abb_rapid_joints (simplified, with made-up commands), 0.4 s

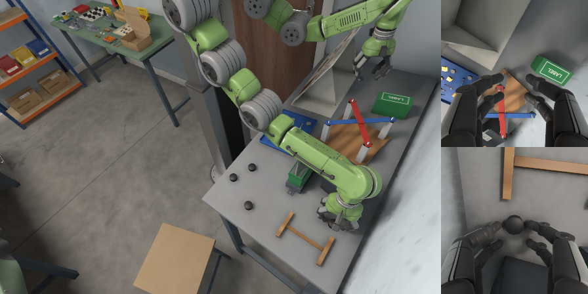R joints 4 31 7 45 149 100 -44, 599 -233 16, 0 0 -100, -99 -16 0, 41, tips 18 -29 146, 18 28 147, -18 28 146, -18 -29 146. L joints 10 -22 66 73 108 162 -47, 445 261 200, 0 0 -100, 82 57 0, 36, tips 19 26 146, 18 -26 147, -18 -26 147, -18 26 147. Torso joints 809. Base. Camera 601 -597 817, -51 36 -78, 74 65 -18
T_ROB_R: MoveAbsJ [3.9,31.3,6.6,45.2,149.2,100.0,-43.9], v10, fine, tool0;
T_ROB_R: g_MoveTo 41.4;
T_ROB_R: Set_thumb [18.3,-28.9,146.4];
T_ROB_R: Set_index [18.4,28.5,146.5];
T_ROB_R: Set_middle [-18.4,28.3,146.1];
T_ROB_R: Set_ring [-18.4,-28.8,146.4];
T_ROB_L: MoveAbsJ [9.9,-21.8,66.2,73.1,107.6,161.8,-47.1], v10, fine, tool0;
T_ROB_L: g_MoveTo 35.8;
T_ROB_L: Set_thumb [18.8,25.7,146.4];
T_ROB_L: Set_index [18.4,-26.1,146.5];
T_ROB_L: Set_middle [-18.4,-26.1,146.6];
T_ROB_L: Set_ring [-18.4,26.3,146.6];
Set_torso [808.8];
Set_base [0.0,0.0,0.0];

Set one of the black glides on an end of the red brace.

T_ROB_R: MoveAbsJ [3.9,31.1,6.7,45.4,149.2,100.0,-43.8], v10, fine, tool0;
T_ROB_R: g_MoveTo 32.6;
T_ROB_R: Set_thumb [18.3,-23.9,146.4];
T_ROB_R: Set_index [18.4,23.5,146.5];
T_ROB_R: Set_middle [-18.4,24.3,146.1];
T_ROB_R: Set_ring [-18.4,-23.8,146.4];
T_ROB_L: MoveAbsJ [10.0,-21.9,66.5,72.9,107.5,161.9,-47.3], v10, fine, tool0;
T_ROB_L: g_MoveTo 41.1;
T_ROB_L: Set_thumb [18.8,28.7,146.4];
T_ROB_L: Set_index [18.4,-29.1,146.5];
T_ROB_L: Set_middle [-18.4,-29.1,146.6];
T_ROB_L: Set_ring [-18.4,29.3,146.6];
